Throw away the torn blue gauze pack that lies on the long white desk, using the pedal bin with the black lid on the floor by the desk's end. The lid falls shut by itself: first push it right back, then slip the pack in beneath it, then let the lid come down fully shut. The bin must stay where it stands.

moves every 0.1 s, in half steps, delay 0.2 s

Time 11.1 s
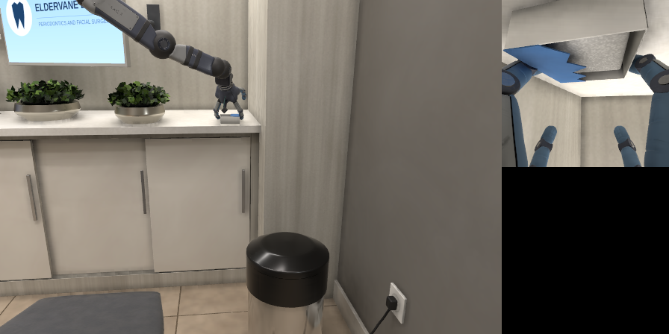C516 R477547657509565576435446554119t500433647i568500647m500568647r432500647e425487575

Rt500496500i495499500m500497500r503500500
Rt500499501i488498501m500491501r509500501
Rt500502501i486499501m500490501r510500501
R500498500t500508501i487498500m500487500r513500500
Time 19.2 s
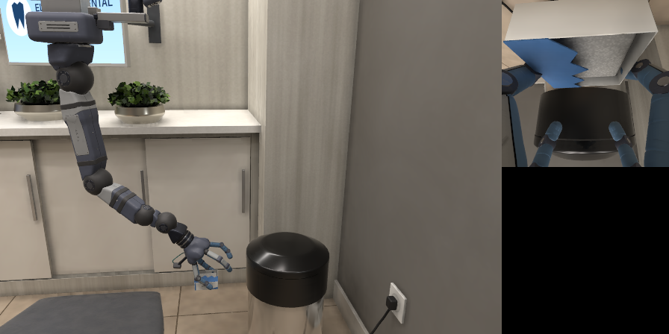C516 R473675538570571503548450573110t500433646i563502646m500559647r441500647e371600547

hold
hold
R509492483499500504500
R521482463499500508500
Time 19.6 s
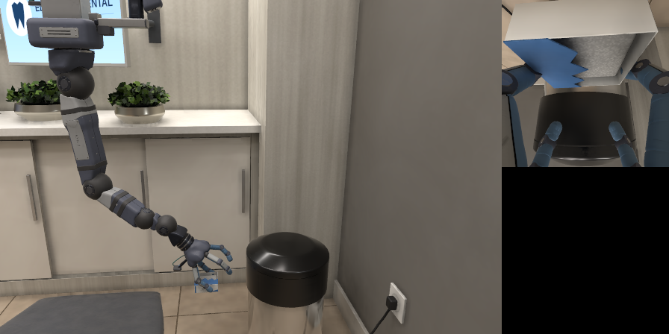C516 R473676538570571503548450573110t500433646i563502646m500559647r441500647e371601547

R534474445500500512500
R539470438500500512500
R538474446500500512500
R531480463500500510500
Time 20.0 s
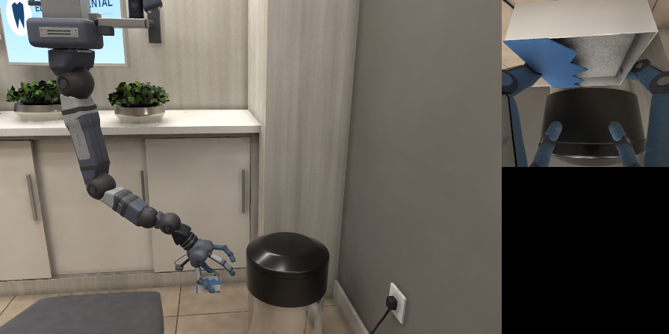C516 R478672529565576503551454573110t500433646i563502646m500559647r441500647e379600543

R527488482
R525496498
R524496504
R518490503498500498500
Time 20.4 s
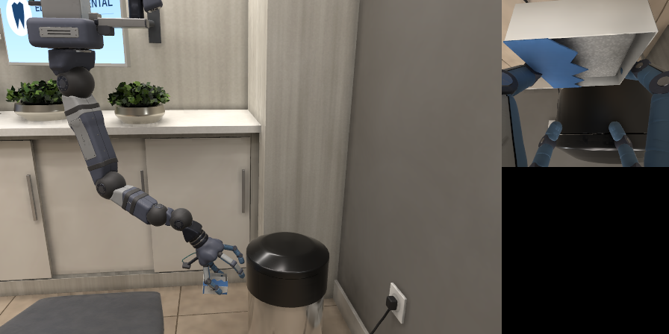C516 R485669522561579503553456573110t500433646i563502646m500559647r441500647e387597539

R514480502499500494500
R514472502500502490500
R514464502500502486500
R514458502501500480500
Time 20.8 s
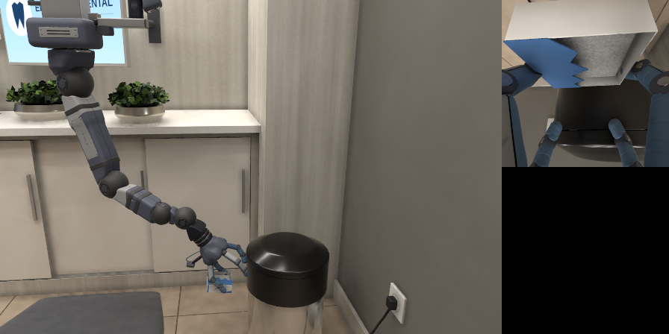C516 R487666523563578503552455573105t500433646i563502646m503554646r441500647e387597539

R515456505502500476500
R519454505502502476500
R523446510500502478500
R528438513499500480500
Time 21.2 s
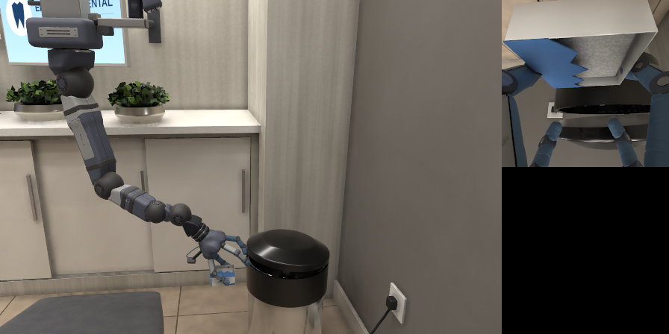C516 R489658523573568503545448573104t500433646i563502646m504553646r441500647e382599541

R530438515500500486500
R530438515
R531442518500502498500
R539444521500502498500
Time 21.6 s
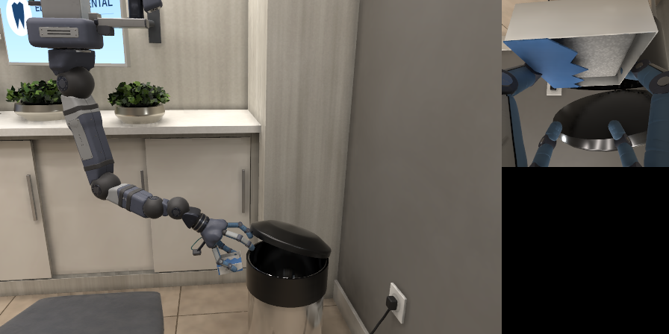C516 R494645526581559503538443573109t500433646i563502646m501558647r441500647e381599542

R548448528
R557452536500504500500
R568456542500506500500
R575460547500506500500
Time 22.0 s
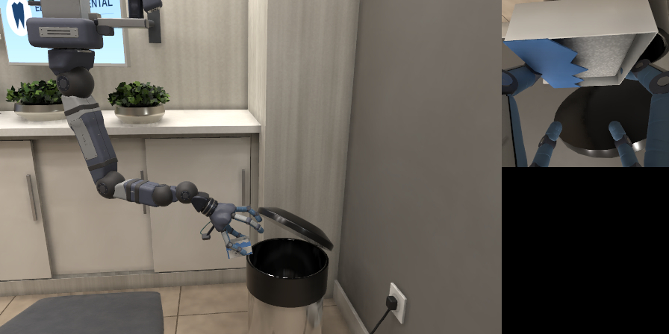C516 R503633531582558502539442572110t500433646i563502646m500559647r441500647e389597543

R579468550500506500500
R579478548500508500500
R568488542500506500500
R555494536500506500500
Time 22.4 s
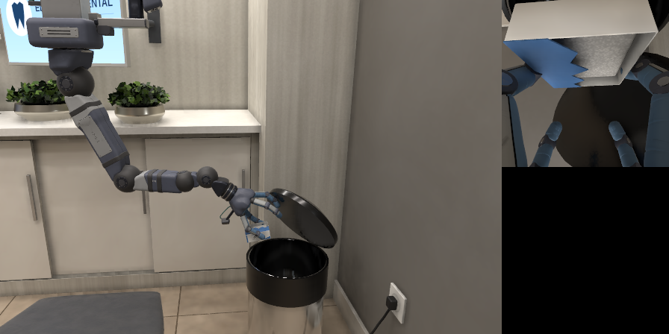C516 R520625541582558499542442570110t500433646i563502646m500559647r441500647e404591547

R540498527
R531498521
R518498511500502500500
hold
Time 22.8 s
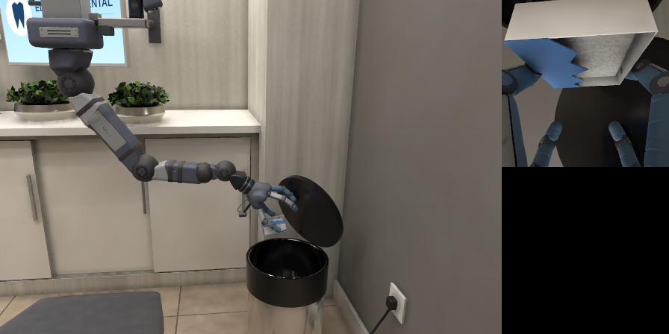C516 R531624548582557496544442568110t500433646i563502646m500559647r441500647e414584551

hold
hold
R500514498
R502532498
